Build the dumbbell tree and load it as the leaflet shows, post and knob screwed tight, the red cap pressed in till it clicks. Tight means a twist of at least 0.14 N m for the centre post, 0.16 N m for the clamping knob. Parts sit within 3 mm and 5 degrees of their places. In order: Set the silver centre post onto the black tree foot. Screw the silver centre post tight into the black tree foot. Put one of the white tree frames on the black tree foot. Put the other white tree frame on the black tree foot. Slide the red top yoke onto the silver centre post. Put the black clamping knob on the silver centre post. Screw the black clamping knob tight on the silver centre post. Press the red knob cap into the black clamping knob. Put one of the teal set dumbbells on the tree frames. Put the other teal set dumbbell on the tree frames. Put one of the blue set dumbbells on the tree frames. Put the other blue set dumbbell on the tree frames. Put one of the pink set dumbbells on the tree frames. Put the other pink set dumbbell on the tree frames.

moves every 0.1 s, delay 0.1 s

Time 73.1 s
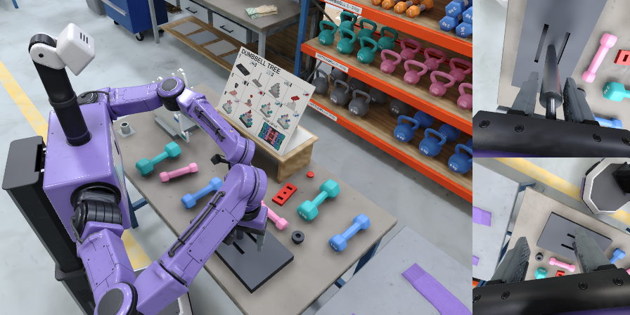C545 R500700375500600500404500528066e442675323 L499737439500600499562500579038e446676505

L500499500500438500500e496484494
L500499500500437500500
L500500500500438500500
L500500501500438500500e495485491
L500500501499441500500
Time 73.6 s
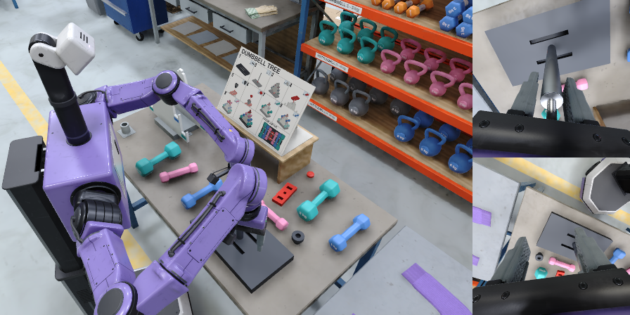C545 R501700375500600500404500528066e442675323 L499737440501600500469500595038e444667501

L500500500499459500500
L500499500
L500499500500495500500
L499499500500500500477
hold
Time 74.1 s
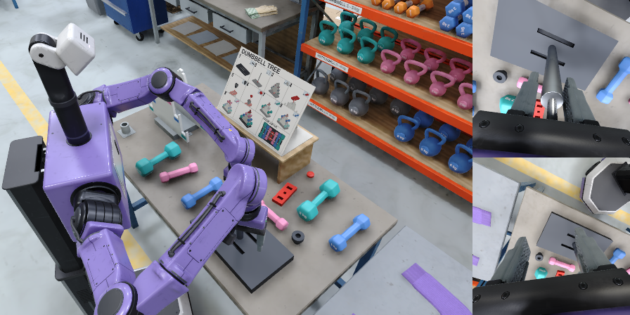C545 R501700375500600500404500528066e442675323 L499736440501600500423501564038e442663499

hold
hold
L500500500500504500500
L500500500500522500500
L500500500500542500500e505513508
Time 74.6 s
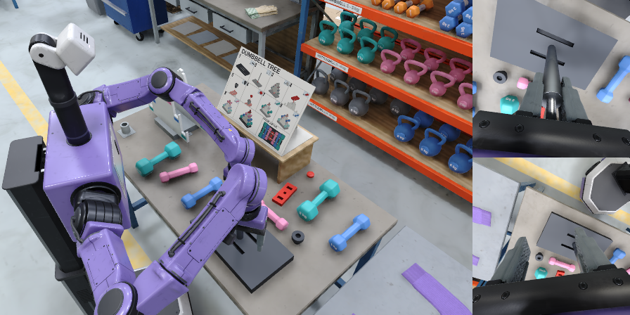C545 R501700375500600500404500528066e442675323 L499736440501600500425500567025e442663499

L500500500500557500500
L500500500500561500500e506519511
L500500500500562500500
L500500500500562500500
L500500500500562500500e505519507
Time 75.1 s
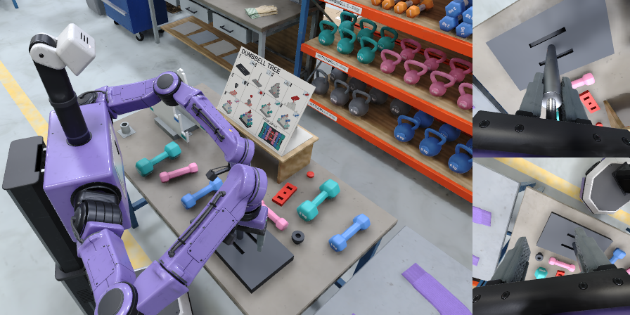C545 R501700375500600500404500528066e442675323 L499736440501600500504500600025e444670503

L500500500500562500500
L500500500500563501500
L500500501500563501500e503520503
L500500501500562501500
L500500501500562501500
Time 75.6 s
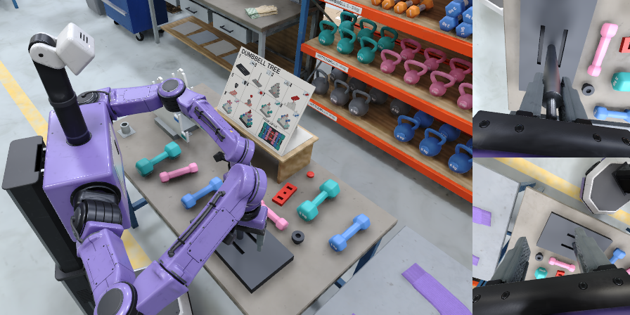C545 R500700375500600500404500528066e442675323 L499737439500600499586500552025e446677505

L500500501500562500500e502518501
L500500501500562500500
L500500501500562500500
L500500501500563500500e502516497
L500500501500563500500
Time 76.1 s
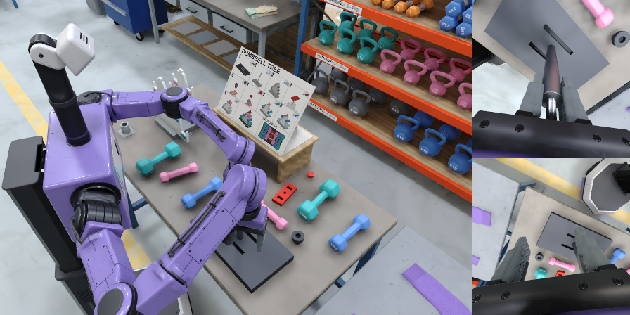C545 R500700375500600500404500528066e442675323 L499737439500600499591500458025e447685506

L501500501500562500500e500517497
L501500501500562500500
L501500501500562500500e500517495
L501500501500563500500
L501500501500562500500e499517495
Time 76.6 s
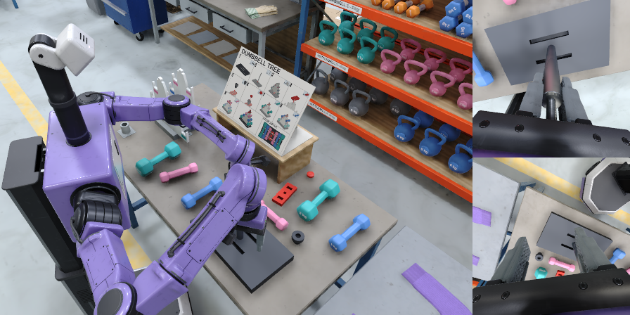C545 R500700375500600500404500528066e442675323 L499737440499600500516500401025e447692505

L501500501500562500500
L501500500501562500500e498515493
L501500500500563500500
L501500500500563500500e498515492
L501500500500563500500
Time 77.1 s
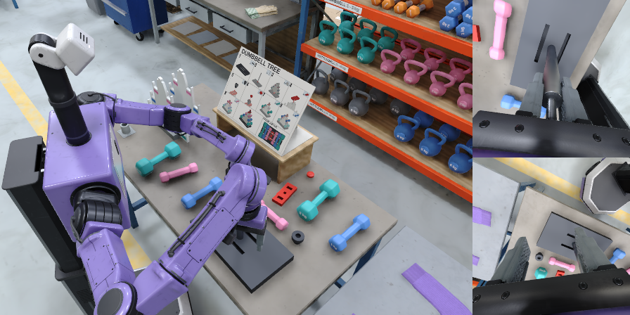C545 R500700375500600500404500528066e442675323 L499737440500600500427500432025e446699502

L501500500500559500500e497514493
L501500500500540500500
L501500500500520499500
hold
hold
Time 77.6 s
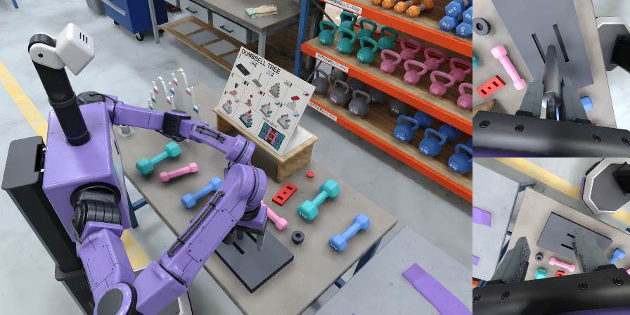C545 R500700375500600500404500528066e442675323 L499737440500600500400500491025e445704500

hold
L501500500500500500500
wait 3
L500500500500499500513
hold
L500500500500498500500
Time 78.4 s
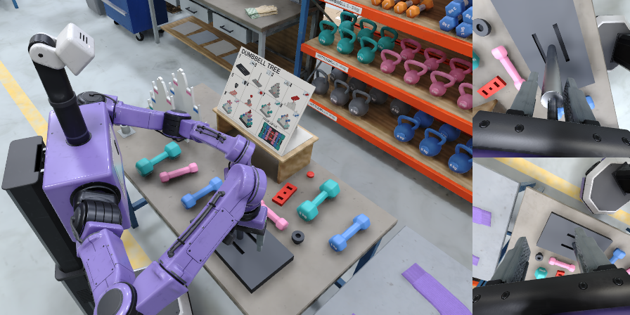C545 R500700375500600500404500528066e442675323 L499737440500600501400500492038e445704500

L500500499500482500500
L499500499500461499500e502492504
L499500499500445499500
L499500500500439500500e502489505
L500499500500438500500
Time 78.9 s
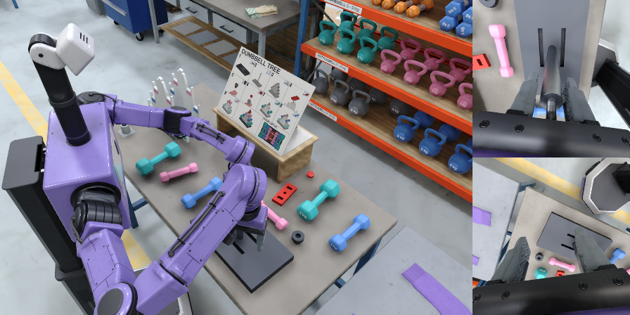C545 R500700375500600500404500528066e442675323 L499737440501600501416501446038e446702501

L500499500500438500500e502485504
L500499500500438500500
L500500500500437500500e501488503
L500500501500437500500
L500500500500438500500
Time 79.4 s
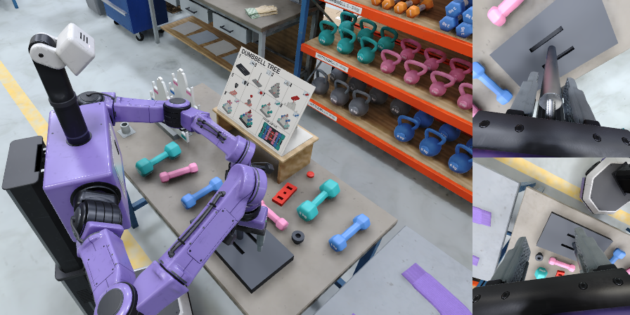C545 R500700375500600500404500528066e442675323 L499737439499600501498501400038e447695503

L500499500499438500500e501484504
L499499500499438500500
L499499500500438500500e500487502
L500500501500438500500
L500500500500438500500e500487500
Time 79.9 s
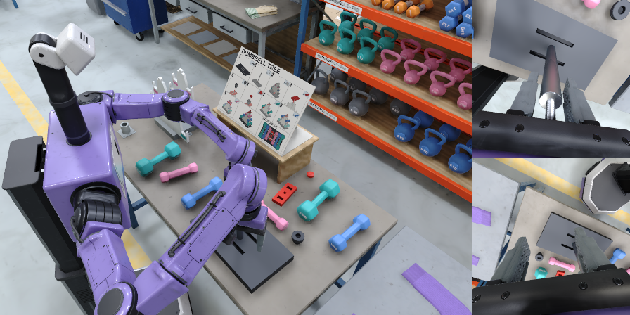C545 R500700375500600500404500528066e442675323 L499737440499600500582500443038e447688505

L500500500500437500500
L499500500500437500500e499485500
L500500500500438500500
L500499501499438500500e499484499
L500499501499438500500
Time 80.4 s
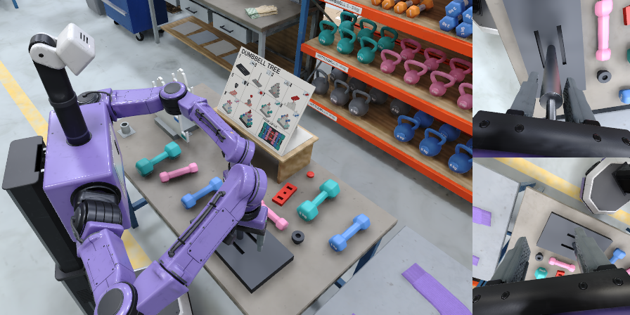C545 R501700375500600500404500528066e442675323 L499737439500600500593500537038e447681505

L500499501500438500500e497484498
L500500500500438501500
L500500500500438501500e497485494
L500500500500438500500
L500499500500438500500e495484495
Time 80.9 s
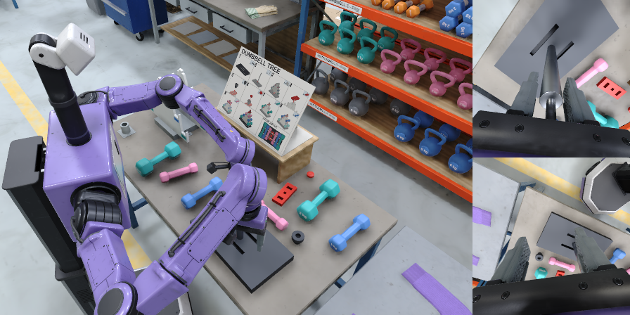C545 R501700375500600500404500528066e442675323 L499737440500600500521500598038e445673504

L500499500500438500500
L500499500500437500500e494485493
L500500500500439500500
L499500500500455500500
hold
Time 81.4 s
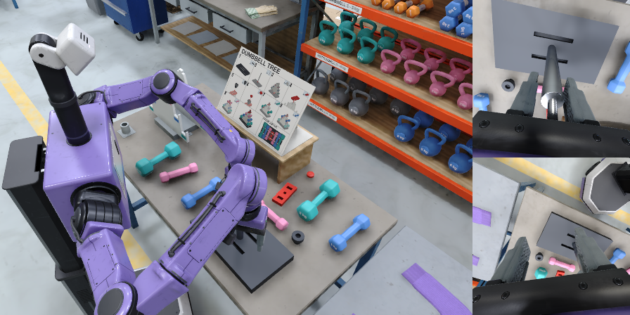C545 R501700375500600500404500528066e442675323 L499737439500600500432500573038e443666500

L500500501500493500500
L500500501500499500476
hold
hold
hold
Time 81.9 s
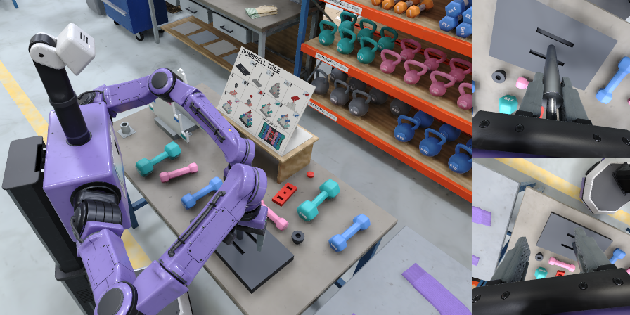C545 R500700375500600500404500528066e442675323 L499737440500600500423500564026e442664499

L500500499500502499500
L500500499500518499500e502506506
L500500499500539500500
L500500499499555500500
L500500500499561500500e506517511
L500500500499563500500
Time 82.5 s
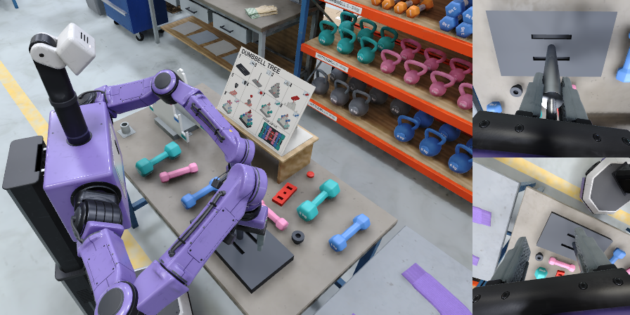C545 R501700375500600500404500528066e442675323 L499737440501600500462500592026e443667501

L500500500499562500500e506520509
L499500500499562500500
L499500500500562500500e504519506
L499500500500563501500
L500500500500562501500e503519502
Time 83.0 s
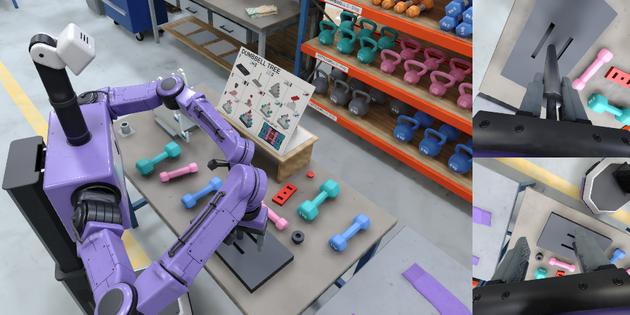C545 R501701375500600500404500528066e442675323 L499737439501600500556500583026e446675504

L499500501500562501500
L499500501500562501500e502519502
L500500501500563501500
L500500501500562501500e501517499
L500500501500562500500
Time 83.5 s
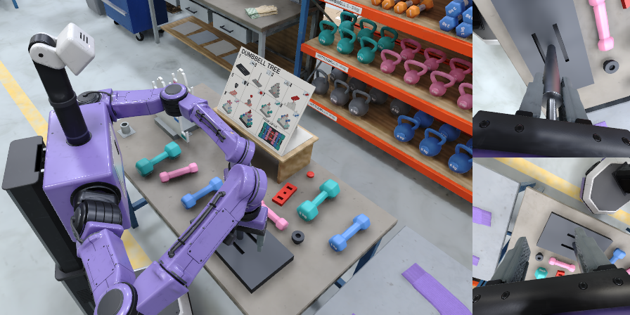C545 R500700375500600500404500528066e442675323 L499737439500600499600500500026e447683506

Re500500500 L500500501500562500500e501517498
L501500501500562500500
L501500501500562500500e500517497
L501500501500563500500
L501500501500563500500e500516496
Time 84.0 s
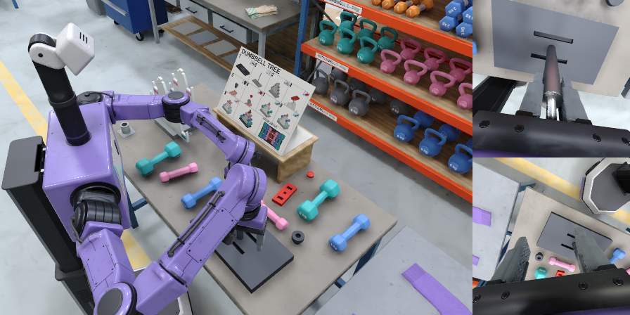C545 R500700375500600500404500528066e442675323 L499737439499600500556500417026e447690505

L501500501500562500500
L501500501500562500500e499517495
L501500501500562500500
L502500500500563500500e498516493
L501500500500563500500
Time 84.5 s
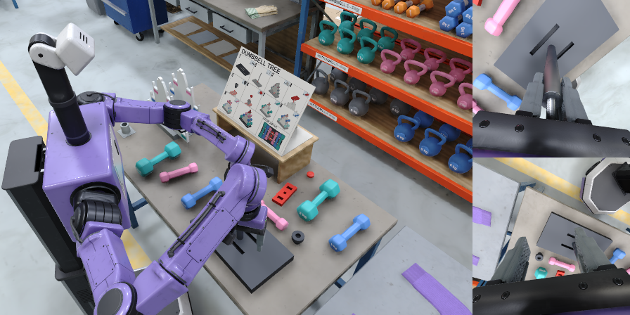C545 R500700375500600500404500528066e442675323 L499737440499600500462500408026e447697504

L501500500500562500500e498514493
L501500500500562500500
L501500500500561500500e497515492
L501500500500545500500
L501500499500524499500
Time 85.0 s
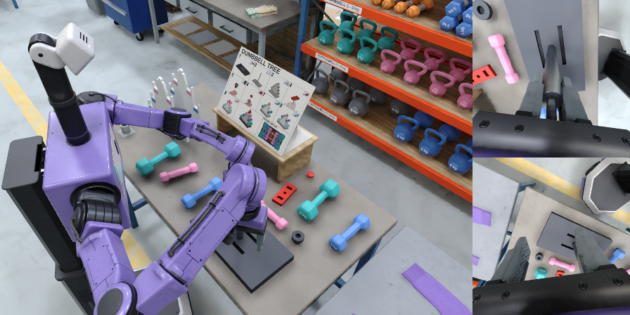C545 R500700375500600500404500528066e442675323 L499737440500600501402500479026e446703501

hold
hold
hold
L501500499500500499512
hold
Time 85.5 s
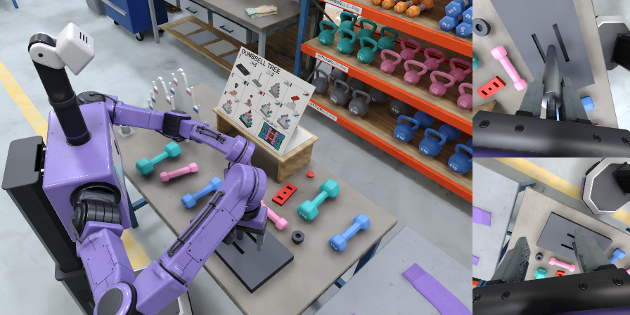C545 R500700375500600500404500528066e442675323 L499737440500600501400500491030e445705500

hold
hold
L499499500500491500500
L499499500500471500500
L500500501500452500500e502489506
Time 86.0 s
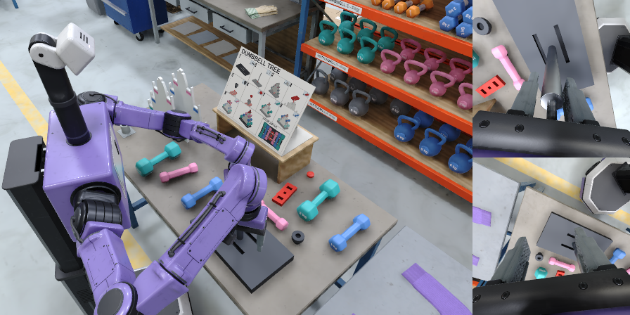C545 R500700375500600500404500528066e442675323 L499737440501600501401501485038e445704500

L500500501500441500500
L500500500500438500500e501489505
L499499500500438500500
L499499500499438500500e502489504
L500499500499438500500
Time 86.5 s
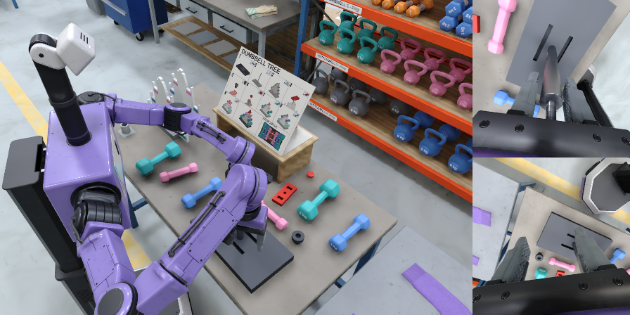C545 R501700375500600500404500528066e442675323 L499737440500600501451501413038e446699502

L500500500500438500500e501487503
L500500500500437500500
L500500500500437500500e501485503
L500499500500438500500
L500499500500438500500e500487502
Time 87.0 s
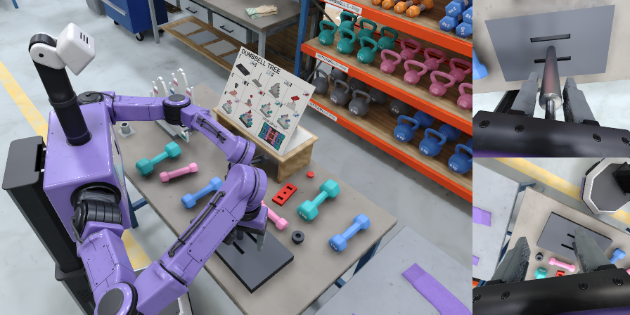C545 R501701375500600500404500528066e442675323 L499737439500600500546500411038e447692504

L500499501500438500500
L499500501499438500500e501486502
L500500501500438500500
L500500500500438500500e499485500
L500499500500438500500
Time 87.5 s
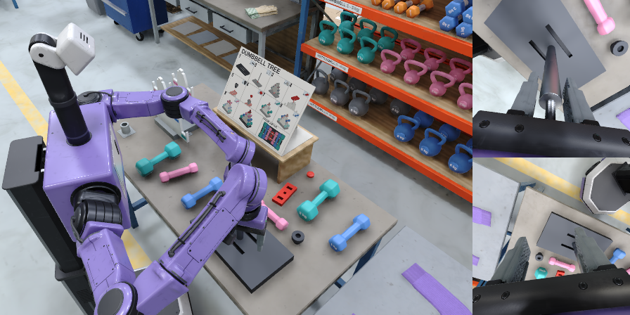C545 R501700375500600500404500528066e442675323 L499737440500600500599500488038e447685506

L500499500499438500500e498484501
L500499500499437500500e499484498
L499500500499437500500
L500500500500438500500e497483496
L500500500500438500500
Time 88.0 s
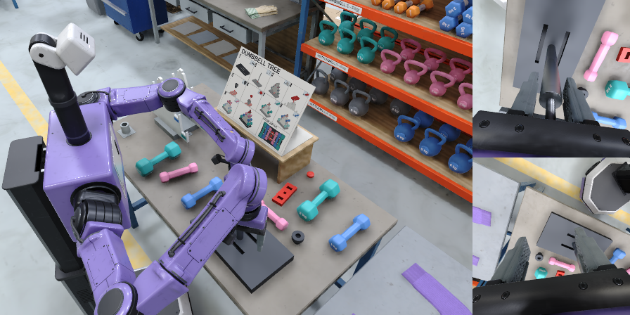C545 R501700375500600500404500528066e442675323 L499737440501600499564500576038e446677505

L500499500500438501500e496485495
L500499500499438500500
L500500500500438500500e495485494
L500500501500438500500
L500500501500437500500e495485491
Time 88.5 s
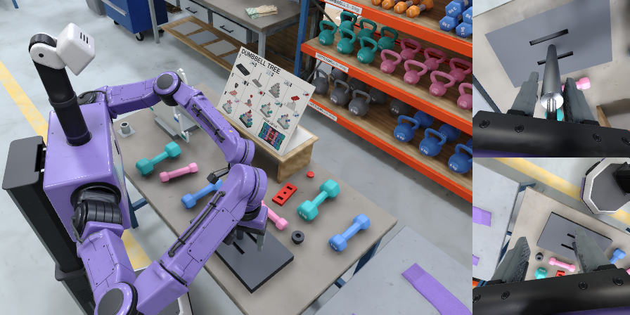C545 R501700375500600500404500528066e442675323 L499737440501600500473500596038e444670502

L500499501500446500500
L499499500500466500500
hold
hold
L500500500500500500477
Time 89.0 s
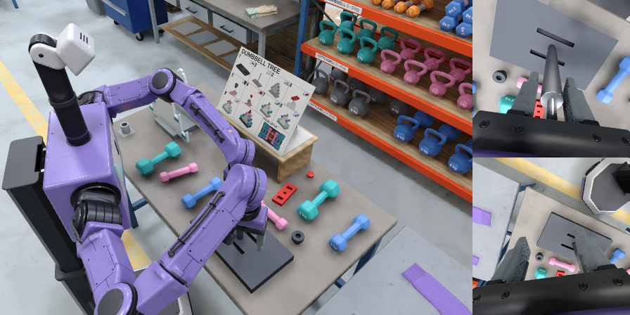C545 R501700375500600500404500528066e442675323 L499737440501600501423500564038e442664499

hold
hold
hold
L500500500500508500500
L500500500500529500500e503509507
L500500500500549500500
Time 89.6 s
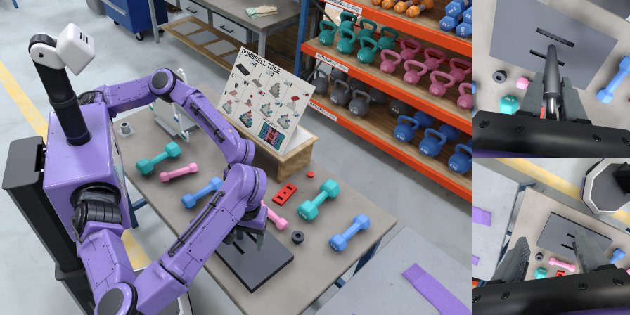C545 R500700375500600500404500528066e442675323 L499737440501600501425500566025e442664499

L500500500499560500500
L500500500499562500500e506518510
L500500500500563501500
L500500500500563501500e504521509
L499500500500563501500
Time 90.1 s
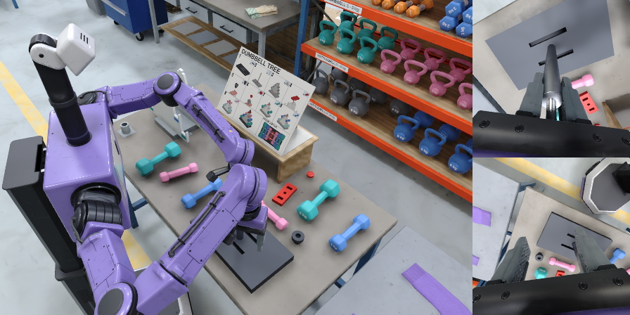C545 R501700375500600500404500528066e442675323 L499737440501600500501500600025e445671503

L499500500500563501500e504521505
L500500500500563501500
L500500501500563501500
L500500501500563501500e501517502
L500500501500563501500
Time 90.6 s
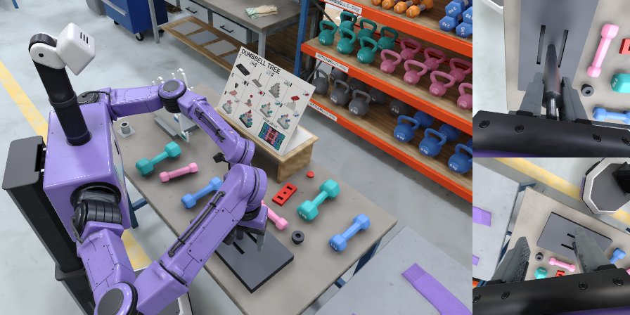C545 R500700375500600500404500528066e442675323 L499737439500600499585500553025e446679505

L500500501500563500500e502518500
L500500501500563500500
L500500501500563500500e501517499
L500500501500563500500
L501500501500563500500e500517497
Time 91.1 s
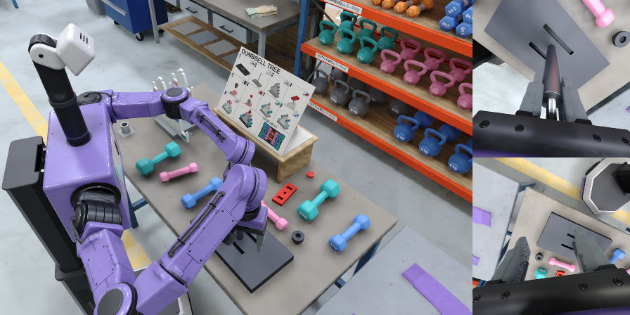C545 R500700375500600500404500528066e442675323 L499737439500600499591500458025e447687506

L501500501500555500500
L501500501500535500500
hold
hold
hold
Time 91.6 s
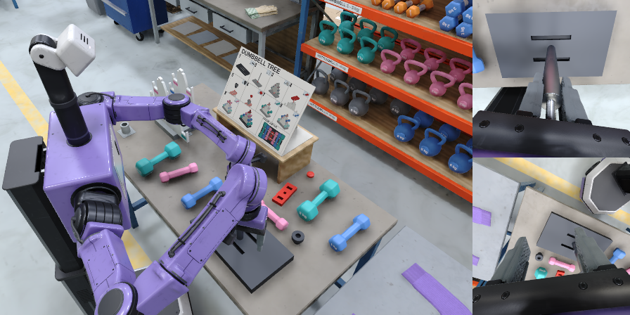C545 R501700375500600500404500528066e442675323 L499737440499600500544500410026e447691505

L500500500500502500512
hold
hold
hold
L499500500
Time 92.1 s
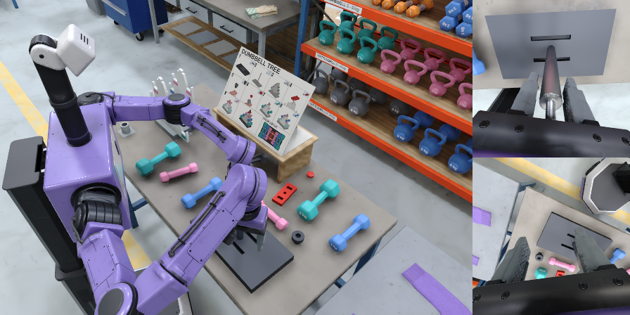C545 R501700375500600500404500528066e442675323 L499737440499600500542500409038e447692505

hold
hold
hold
L500486500e500496498
L500471500
L500457500
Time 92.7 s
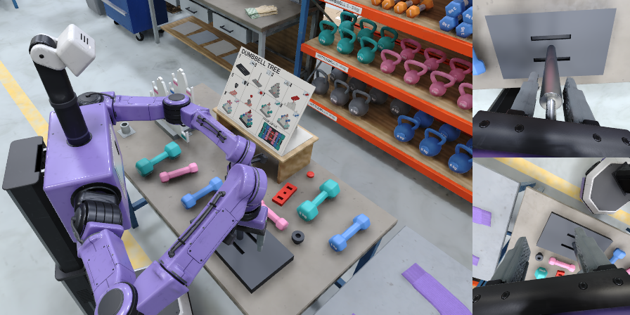C545 R501700375500600500404500528066e442675323 L499736440499600500542500409038e447691505

L499453501
L496451507501499500500e497472502
L491455515501497500500e497476512
L485469529500491500500
L478485543500486500503
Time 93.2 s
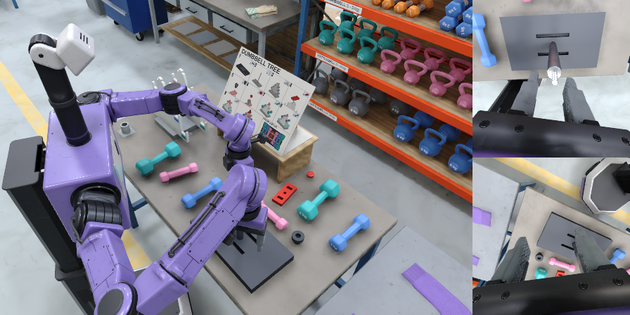C545 R501701375500600500404500528066e442675323 L498716442500600500543500410038e446680505

L472497554500482501500
L469501558500481501500e481494564
L468502559500481501500e475498564
L468501559500482501500e470499561
L468501559500482502500e465495557
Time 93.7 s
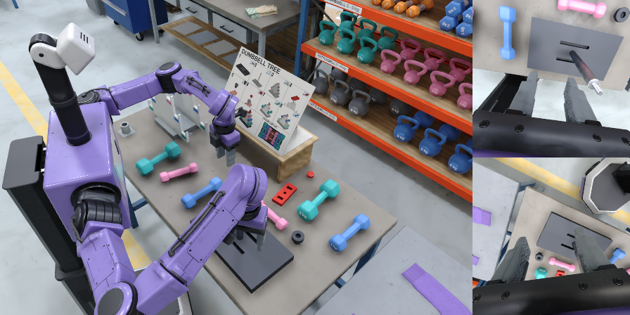C545 R501700375500600500404500528066e442675323 L487712464501600500565499424041e440676532

L468501559500483502500e461496553
L467502560500483502500e457498550
L467502560501482501500e454501546
L468502560501481501500
L468501559501480501500
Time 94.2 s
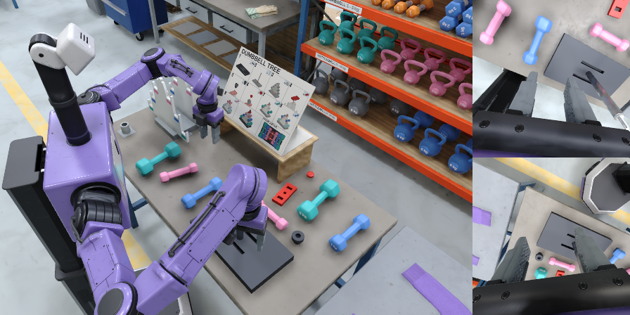C545 R501700375500600500404500528066e442675323 L473713491500600499583499444041e423675556

L468501559500480501500
L468501559500480501500e442506529
L467502559500480501500e442511524
L468502560501480501500
L468502560500481501500
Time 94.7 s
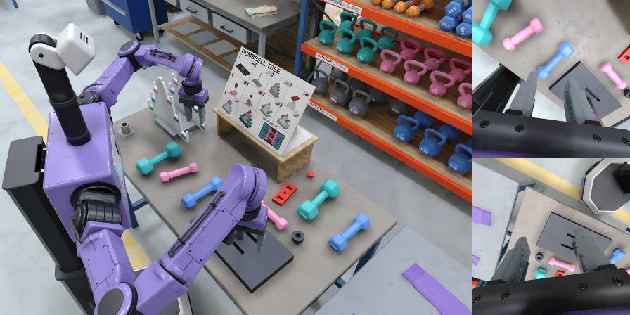C545 R500700375500600500404500528066e442675323 L459713518501600499596499472041e397677572

L468502559500481501500
L468501559500480501500
L468501559501479501500
L468502560501480501500
L468502560501481501500
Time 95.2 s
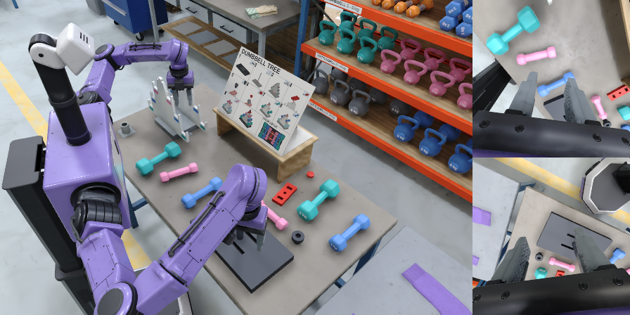C545 R500700375500600500404500528066e442675323 L446713545501600499600499502041e371683576

L468502559500482501500
L468502559500482501500
L468502559500482501500
L468502560501482501500
L468501560501482501500
